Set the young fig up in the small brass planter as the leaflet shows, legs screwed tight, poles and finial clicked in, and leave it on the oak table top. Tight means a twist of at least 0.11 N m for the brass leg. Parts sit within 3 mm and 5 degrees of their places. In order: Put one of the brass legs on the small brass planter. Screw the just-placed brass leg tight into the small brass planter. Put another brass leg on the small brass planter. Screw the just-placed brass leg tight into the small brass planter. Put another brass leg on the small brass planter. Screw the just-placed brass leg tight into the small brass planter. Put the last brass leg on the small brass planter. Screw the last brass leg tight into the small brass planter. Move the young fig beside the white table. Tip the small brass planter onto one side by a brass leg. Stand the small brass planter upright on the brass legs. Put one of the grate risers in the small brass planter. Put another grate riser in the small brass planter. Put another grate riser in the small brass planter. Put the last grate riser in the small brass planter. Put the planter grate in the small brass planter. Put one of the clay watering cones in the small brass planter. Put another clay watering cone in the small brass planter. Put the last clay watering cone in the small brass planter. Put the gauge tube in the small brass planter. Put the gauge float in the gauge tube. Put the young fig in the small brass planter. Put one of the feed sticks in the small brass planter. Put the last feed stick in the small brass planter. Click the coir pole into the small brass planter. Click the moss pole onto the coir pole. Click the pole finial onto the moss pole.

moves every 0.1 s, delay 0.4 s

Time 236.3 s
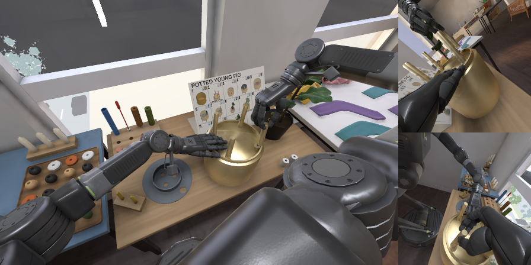C549 R552593343505595469401500484009t515537623i524560624m506561625r489543556l478542551e611533300 L502635337525596510410527467031t556396574i527356596m504345600r482355597l460375583e421586266 E462548

R502503500504500505500 Li500500501l499502500
R503505500505500506500 Lt497500501i499501502m501505506l499502501
R502506500505500505500 L498508499i499501503m501505506l499500498
R501507500503500503500m500485492 L498508499i500501503l499501499
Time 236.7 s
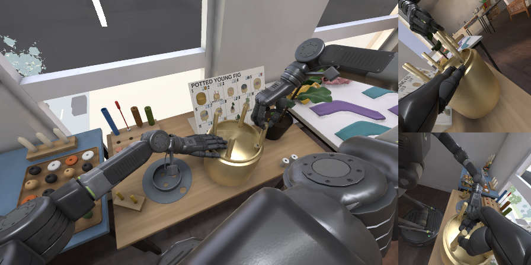C549 R552593343504595470401499484009t515537623i524560624m506561625r489543556l478542551e611533300 L502635337525596511410527467031t557396574i527356594m504345600r482355597l460376584e421586266 E462548

R500507500 L498508499t499500500i500502503m501507508r500502503l500502500
R499506501500507500500 Lt501500500i500501501m501508509l500502502
R499503500500518500500 L498508499i500502502m501509510r500503504l500500501
R500501499500532500500 L498509499t500499500i500501501r500502503
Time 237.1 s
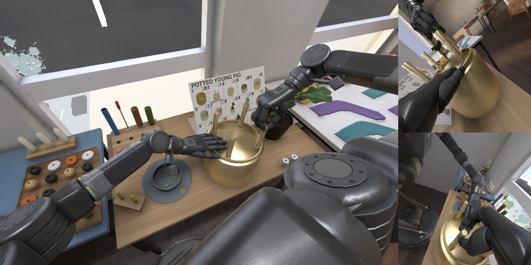C549 R553596343497597476401493484009t515537623i524560624m506561625r489543556l478542551e612533297 L502636337526596510410528467033t556397575i527354595m504344599r482354596l459377583e421586265 E462548

R500501498500545500500 Lt496498500i500503503m501510511
R500501498500545500500 Lt498499500i499504504m501511512l501500501
R500501498500537500500e502485463 L498509499t500500499i499504505r500504504l501500502
R499500499500524500500 Lt500500499m501512512r500504505
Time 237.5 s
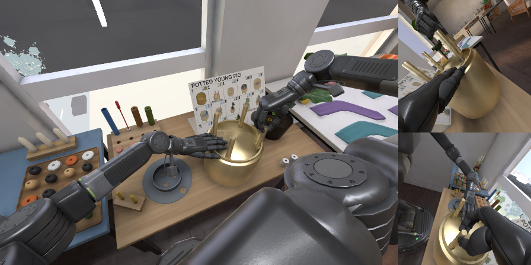C549 R553597343493597477400493501009t515536623i524560624m508561625r489543556l478542551e613531294 L502636337526596510410528467033t557397575i527355594m504344599r482353596l460378584e421587265 E462548

L498510499t499499499i500504505m501512513r500503503
Rt503522491m498485492 Lm501512513l500502503
L497511499t498499500m502512513r500504504
Lt497499500i499504504r500503503l500501502
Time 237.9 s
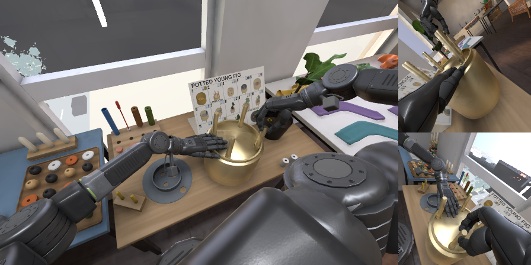C549 R553597343482597485417493555009t515536623i524560624m508561625r489543556l478542551e615523278 L502636338527596511410529467032t557397574i527355595m504344599r482354596l460376583e421587266 E462548

R499501501500501500500t502516494i498492497m499489494 Lm501511511
R499501501500504500500t501505499i499498500m500497499 L497511499t496499500r500502501l500502503
R499501500500503499500t500499500i500501500m500501500 Lr500502501
R498501501503492496500t500499500i500501500m500501500 Lm502512511r500502501
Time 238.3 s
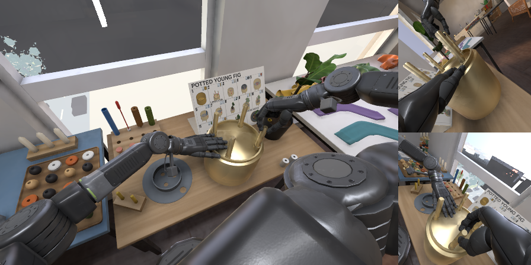C549 R553597343481597486419493559009t515536623i524560624m507561625r489543556l478542551e615522275 L502636338527595512410530467030t557397574i527357597m504346601r482356599l460376584e421587265 E462548

R496502501506478492500t500498500i500501500m500502500 Lr500502500
R495502501507463488500t500498500i500502500m500502500 Lr500501499l500502501
R495501500508454485500t499494500i500505500m500505500r500499502l500499501 Lr500500498
R495500500509450483500t499492500r500498504l501498503 Li500503504
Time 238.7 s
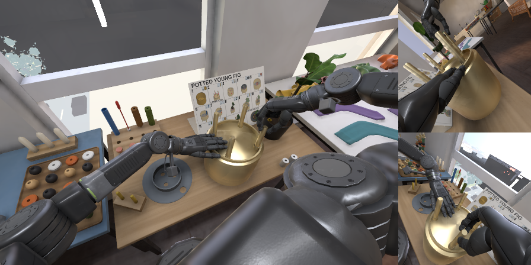C549 R553598343483598487418494557012t515535623i524562625m507563625r489543556l478542551e614521275 L502636338527595512410530467030t557397574i526357597m504346602r482356599l460376585e421587266 E462548

R496500500509448482500t500494501m500502501r501497505l501498506 Lr500499497l500502501
R496500500508448483500r500499505 Lm502513513r500499497l499501501
R497500499508449485500r500500504 Lr500501502l499500500
R498500498508450488500i500500501m499500500r500501503l500500502 Li500504504r500498500l499499500
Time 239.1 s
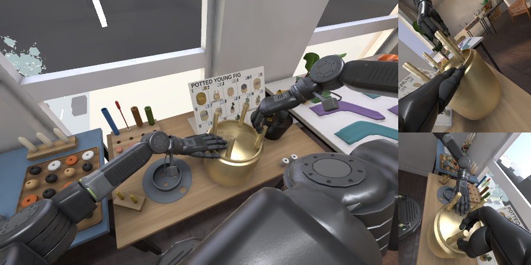C549 R553598343509600497400509500023t515529624i524566625m507567625r490542558l478541552e614526287 L502636338527596511410530467031t557397574i527356596m504346600r482355596l460378585e421587265 E462548

R499500498509449490500r500500502l500500502 Lm502514514r500499501
R500500498508449494500r500500502 Li500504505r500501502l500501502
R501500499505448497500 Li500505505m502515515l500503503
R501499500502448499500r500499501 Lt497499501
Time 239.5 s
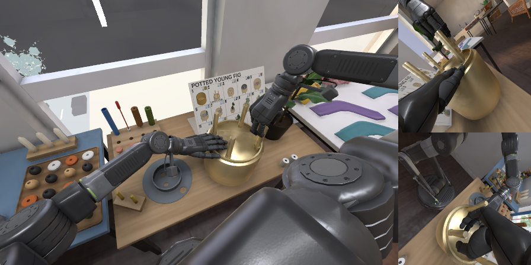C549 R553598343523595523431533436026t515526624i524567625m507568626r490541563l479540558e611531300 L502636337527596511410530467031t557397574i527356596m504345600r482354595l460377584e421587265 E462548

R501499501501449499500 Li500504504m502515515l500503503
R500500501500449499500 Lt496499501i500504505r500501502l500502503
R500500501500451500500 Li500505505m502515515l500502503
R500500501500459500500e501502498 Lt496498500i500504505r501501502l500502502
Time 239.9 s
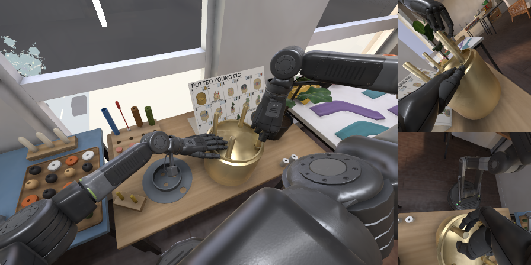C549 R553598343506591541485542410026t515526624i524567626m506568625r490541565l478540559e610532302 L502636338527596511410530467031t557397574i527356597m504346601r482354596l460377585e421587265 E462548

R500499501500471500500 Lt495498500m502515514r501500500
R499500501499485500500 Lm502514513r501501501l499501501
L497511498i499503503r500501501l499501501
Lm502515514
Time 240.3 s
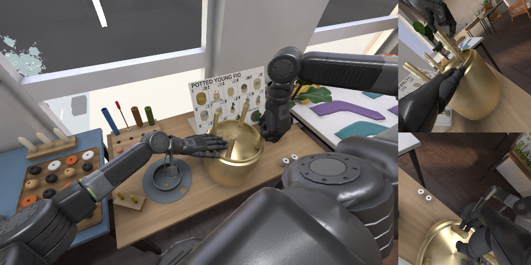C549 R553598343475590535552543426026t515526624i524567626m506568625r490540566l478540559e610533302 L502636338528595511410530467030t557397575i527357597m504346602r482355597l461378586e421587265 E462548

R499499501 Lt497498499i500503503r500500499l500501501
Rt500501500i500498500m500499500 Li500504504
R499499501500498500500t500506500i500494500m500495500 Lt496498499m502516514r500500499
R499499501500495500500i500494500m500495500 Lt494498500r500500499
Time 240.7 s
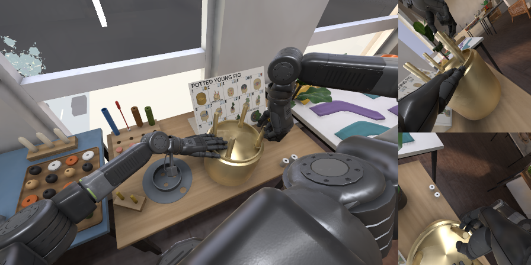C549 R552599343471591531561542433026t515526624i524567626m506568625r490540566l478540559e610533302 L502636338528595511410530467030t556396575i526357597m504346602r482355598l460378586e421587265 E462548

R499499501500495499500t500505500i500498500m500497500 Lt495498500r500500498
Rt500505500m500500499 Lr500500498
R497500501501506500500t500504499i499495499m500496499 Li500503503r500499497l500500501
R497500500501518500500t502516494i498488496m500490496r500501498l501500499 Lt497499499m502516515r500498496
R497500500500532500500t503526488i497483494m500484493r500500497l501500497 Lr500498495l500501501
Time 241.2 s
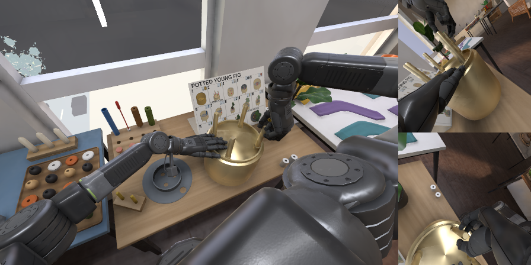C549 R553598343470591529565542436017t515531625i524563626m506565626r490540566l478540559e610533302 L502636338528595511410530467030t556396574i526357597m504347602r482355598l460378586e421587265 E462548

R496500501500545500500t504528487i497483494m499483492r500500497 Lt496498500i500503504r500497494
R496499501500552501500m499482492r500500497l500500498 Lt495498500m503516515r500498496
R496499501501555501500t504528487r500500497l500500498 Lr500501502
R496499502501555500500r500500497l500501498 Li501502502m503515514l499501501
